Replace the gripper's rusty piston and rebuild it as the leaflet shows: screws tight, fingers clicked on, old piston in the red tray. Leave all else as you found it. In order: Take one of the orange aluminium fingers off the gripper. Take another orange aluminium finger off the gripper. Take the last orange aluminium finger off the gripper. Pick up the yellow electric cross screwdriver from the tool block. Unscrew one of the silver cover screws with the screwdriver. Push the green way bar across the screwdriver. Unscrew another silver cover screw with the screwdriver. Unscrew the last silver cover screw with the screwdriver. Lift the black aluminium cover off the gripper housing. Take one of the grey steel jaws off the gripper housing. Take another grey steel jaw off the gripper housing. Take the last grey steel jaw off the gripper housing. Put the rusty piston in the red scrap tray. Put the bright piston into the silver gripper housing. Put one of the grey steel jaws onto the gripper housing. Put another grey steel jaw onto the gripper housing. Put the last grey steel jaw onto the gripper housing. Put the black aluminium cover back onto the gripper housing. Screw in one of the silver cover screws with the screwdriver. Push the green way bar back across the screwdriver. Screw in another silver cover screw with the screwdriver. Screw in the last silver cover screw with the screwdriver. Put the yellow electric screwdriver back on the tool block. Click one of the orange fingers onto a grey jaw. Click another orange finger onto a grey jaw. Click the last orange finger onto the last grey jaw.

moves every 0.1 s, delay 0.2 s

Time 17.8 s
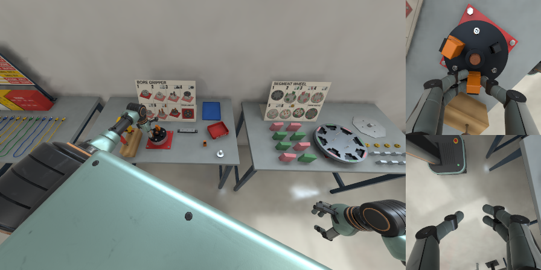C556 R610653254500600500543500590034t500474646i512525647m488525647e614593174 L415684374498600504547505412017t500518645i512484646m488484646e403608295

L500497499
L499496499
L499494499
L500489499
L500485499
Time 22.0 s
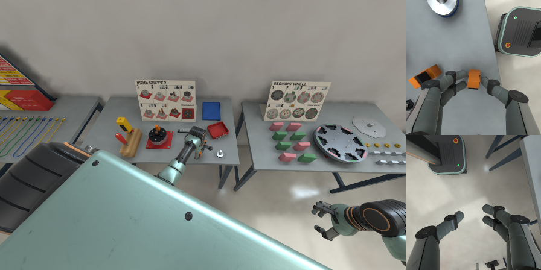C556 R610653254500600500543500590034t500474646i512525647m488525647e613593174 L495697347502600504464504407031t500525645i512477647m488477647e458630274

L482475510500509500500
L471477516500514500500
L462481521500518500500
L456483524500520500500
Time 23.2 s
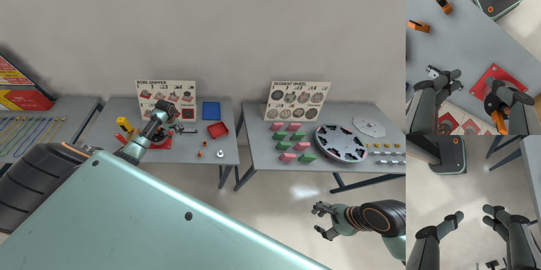C556 R610653254500600500543500590034t500474646i512525647m488525647e613593174 L452675372504600501411504455044t500531645i512470647m488470647e420617298

L456489524500522500500
L459494522500520500500
L465498519501517500500
L474501513501513500500
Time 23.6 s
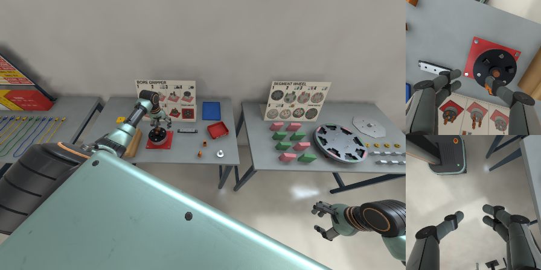C556 R610653254500600500543500590034t500474646i512525647m488525647e614593174 L433671382504600500401504486044t500531645i512470647m488470647e413608305

L484503507500508500500
L493502502
hold
hold
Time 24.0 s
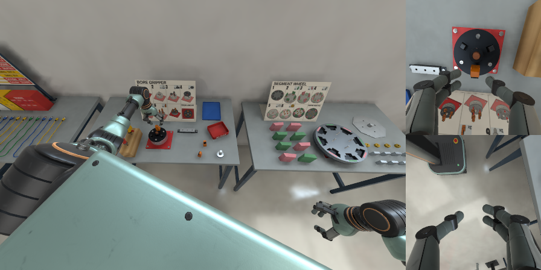C556 R610653254500600500543500590034t500474646i512525647m488525647e614593174 L423672388505600499400505503044t500531645i512470647m488470647e413605309

hold
L499499499
L499503499t500495500i500505500m500505500
L500510499501501500500
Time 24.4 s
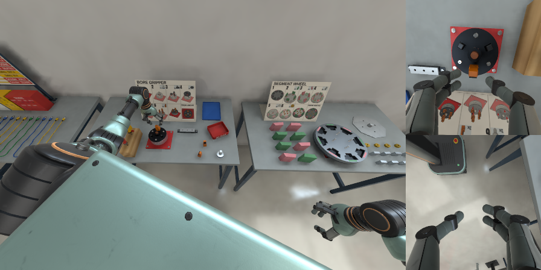C556 R610653254500600500543500590034t500474646i512525647m488525647e613593174 L423672388505600499400505502044t500531645i512470647m488470647e413606309

L501518499t500495500i500505500m500505500
L501524498500500500500t500497499i500503499m500503499
L502521499t500499500i500501500m500501500
L501515499m500501500
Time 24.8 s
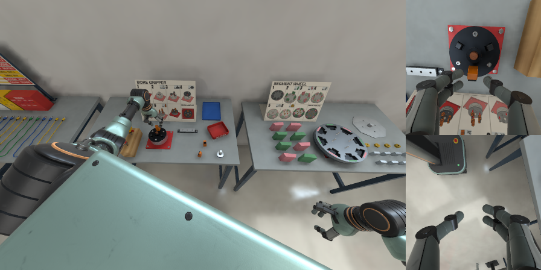C556 R610653254500600500543500590034t500474646i512525647m488525647e614593174 L423678388505600500400505503034t500526645i512475647m488475647e416607309

L500508499
L499503499
hold
hold
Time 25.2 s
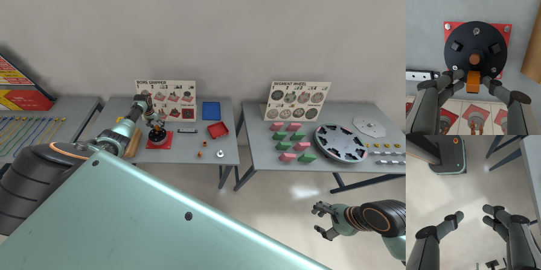C556 R610653254500600500543500590034t500474646i512525647m488525647e613593174 L424684388505600500400505503033t500525645i512475647m488476646e418608310

Lt500496500i500504500m500504500
Li500505500
Lt500495500i500505500m500505500
Lt500496500i500505500m500505500
Lt500496500i500505500m500505500
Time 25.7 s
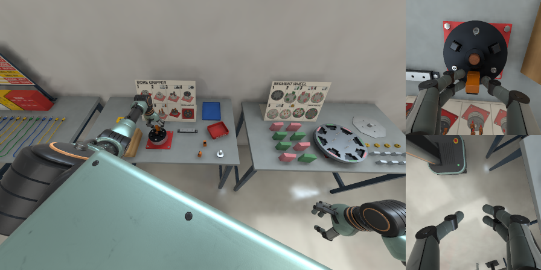C556 R610653254500600500543500590034t500474646i512525647m488525647e613593174 L424684388505600500400505503026t500522645i512479647m488479646e419608310

Lt500496500i500505500m500505500
Lt500499500i500501500m500501500
Lt500494498i500504498m500504498
Lt500489495i500509496m500508496
Lt500485494i500512496m500511496
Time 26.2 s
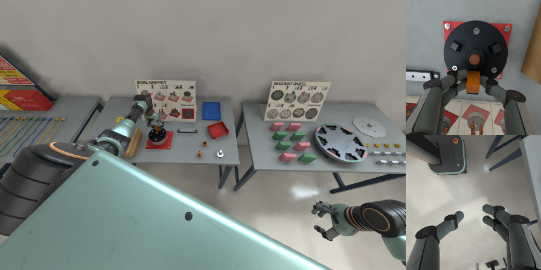C556 R610653254500600500543500590034t500474646i512525647m488525647e613593174 L424684388505600500400505503020t500519646i512482647m488483647e418608310

Li500511496
hold
L500498499m500511496
L500496499
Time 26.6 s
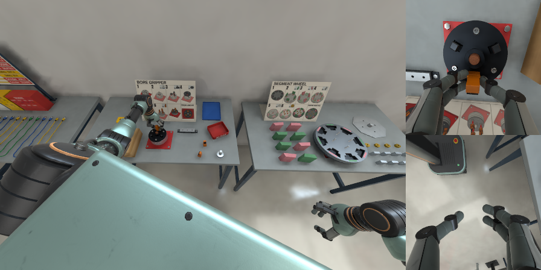C556 R610653254500600500543500590034t500474646i512525647m488525647e613593174 L424684388505600500400505503017t500518645i512484646m488483646e419608310

L500493499
L499489499
L499485499
L500484498
L500483498
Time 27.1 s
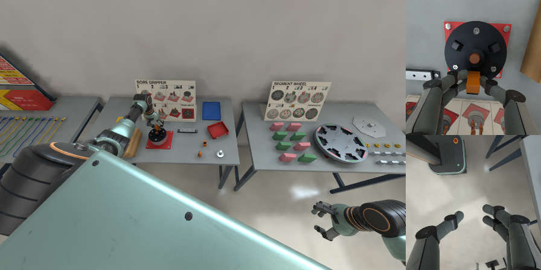C556 R610653253500600500543500590034t500474646i512525647m488525647e614593174 L424681388505600500400505503017t500518645i512484646m488484646e417607309

L500485499
L501489499
L507495497500496500500
L515501492500491500500
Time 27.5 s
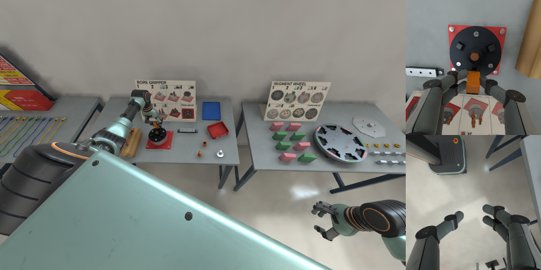C556 R610653254500600500543500590034t500474646i512525647m488525647e614593174 L424675388504600500400504503017t500518645i512484646m488484646e414607309

L528506487500484500500
L538508483500478500500
L544510481500475500500
L547512480500474500500
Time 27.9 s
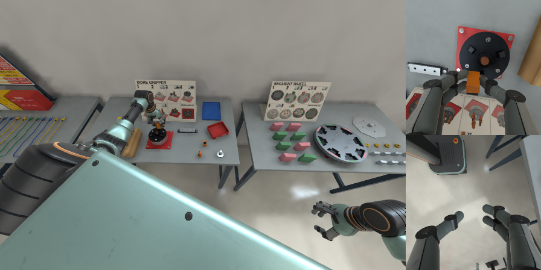C556 R610653254500600500543500590034t500474646i512525647m488525647e614593174 L433676384504600501401504485017t500518645i512484646m488484646e417612304

L549514479500473500500
L548515479499472500500
L547515480500473500500
L547515480500473500500
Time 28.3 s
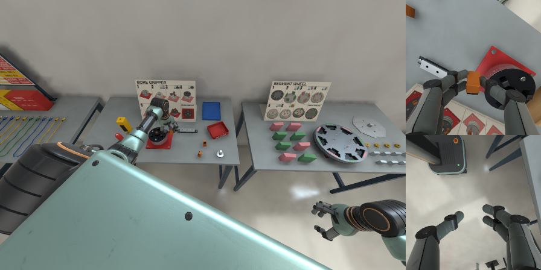C556 R610653254500600500543500590034t500474646i512525647m488525647e613593174 L454682375503600502415504448017t500518645i512484646m488484646e429620298

L549515479500472500500
L545515481501474500500
L538519483501478499500
L530523486500483499500
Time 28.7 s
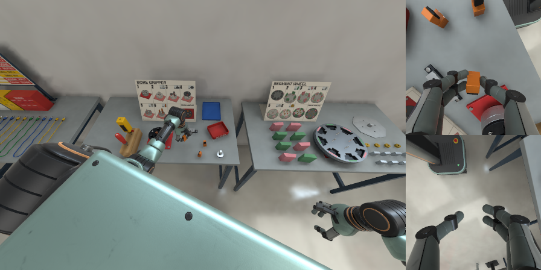C556 R610653254500600500543500590034t500474646i512525647m488525647e613593174 L474689367502600503443504418017t500518645i512484646m488484646e445626291

L517520492500490500500
L507516497500495500500
L501514499
L499512499
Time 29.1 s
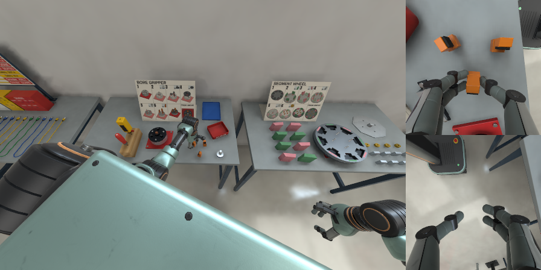C556 R609653254500600500543500590034t500474646i512525647m488525647e613593174 L485698363501600504462504408017t500518645i512484646m488484646e453627289

L499506499
hold
hold
L499500499t500489496i500508498m500508498
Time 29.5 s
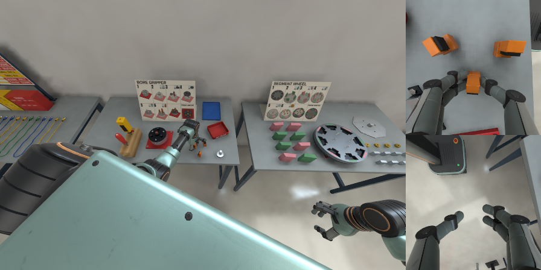C556 R610653254500600500543500590034t500474646i512525647m488525647e613593174 L486703362501600504463504407017t500518645i512484646m488484646e454626289

L498501500t500496499i500503499m500503499
Lt500501500i500499500m500499500
L499498500t500502500i500498500m500498500
L499490499t500503500i500497500m500497500
